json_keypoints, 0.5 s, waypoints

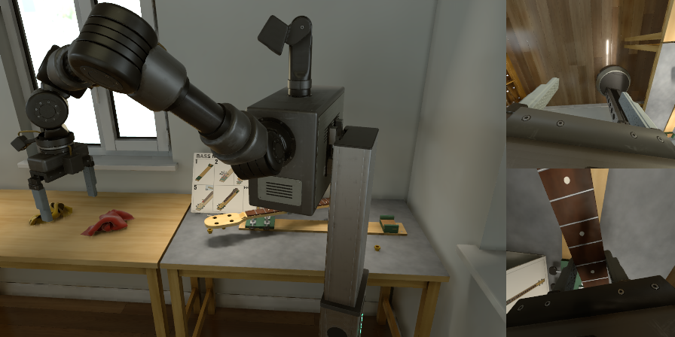R 208 -406 911, 0 0 -100, -61 79 0, 48. L 418 475 1333, 0 0 -100, 0 -100 0, 110. Base. Camera -228 969 1692, 37 -85 -38, -92 -39 -2
{"right": {"points": [207.7, -406.1, 1030.5, 228.3, -432.7, 910.5, 186.8, -378.9, 910.6]}, "left": {"points": [417.6, 475.0, 1452.7, 417.6, 410.0, 1332.8, 417.6, 540.0, 1332.7]}, "base": [0.0, 0.0, 0.000]}

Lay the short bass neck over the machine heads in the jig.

{"right": {"points": [121.7, -471.0, 1031.3, 133.0, -498.1, 911.4, 109.9, -444.9, 911.2]}, "left": {"points": [417.6, 476.1, 1452.3, 417.6, 411.0, 1332.4, 417.6, 541.0, 1332.3]}, "base": [-0.2, 0.0, 0.000]}
